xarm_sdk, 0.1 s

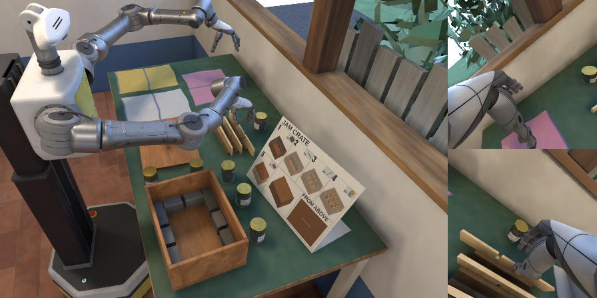R 733 148 104, 0 0 -100, 99 16 0, 30, tips 15 28 134, 25 73 135, 6 74 135, -11 74 131. L 710 461 302, 0 0 -100, -100 -10 0, 104, tips 9 10 133, 25 -112 135, 6 -113 135, -11 -113 131. Base. Camera 405 -1022 1046, 15 72 -68, 98 -19 2
right.set_servo_cartesian([732.8, 148.0, 103.6, 179.9, 0.0, 99.3])
right.set_gripper_position(244)
right.move_thumb(14.8, 27.6, 134.1)
right.move_index(24.7, 73.3, 135.2)
right.move_middle(6.4, 73.7, 135.1)
right.move_ring(-11.2, 74.1, 131.3)
left.set_servo_cartesian([709.7, 461.4, 302.0, -179.9, -0.2, -84.5])
left.set_gripper_position(850)
left.move_thumb(8.8, 9.9, 133.1)
left.move_index(24.9, -112.4, 134.9)
left.move_middle(6.5, -112.6, 135.3)
left.move_ring(-11.3, -113.2, 131.3)
base.move(0.0, 0.0, 0.0)

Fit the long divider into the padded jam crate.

right.set_servo_cartesian([732.9, 146.1, 86.2, 180.0, 0.1, 99.3])
right.move_thumb(14.6, 27.4, 134.1)
right.move_index(24.7, 73.5, 134.6)
right.move_middle(6.4, 73.3, 134.9)
left.set_servo_cartesian([709.7, 461.4, 301.9, -180.0, -0.2, -84.5])
base.move(0.1, 0.0, 0.0)
